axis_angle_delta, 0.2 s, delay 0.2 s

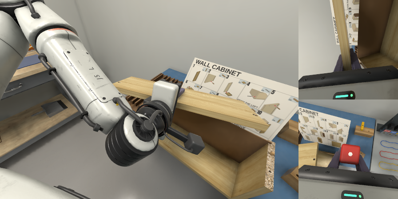R 415 -328 369, 44 -14 -88, -30 -95 1, 42. L 462 30 256, 92 -19 -34, -34 2 -94, 16. Base. Camera 149 27 503, 70 24 -68, 33 -94 0

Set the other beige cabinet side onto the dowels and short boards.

right position: -5.8 8.1 5.6; rotation: 0.04 0.19 0.98 11.0; gripper: 3.2
left position: -1.0 -8.4 -2.5; rotation: -0.17 -0.70 -0.69 24.9; gripper: 0.0
base: 0.0 0.0 0.0
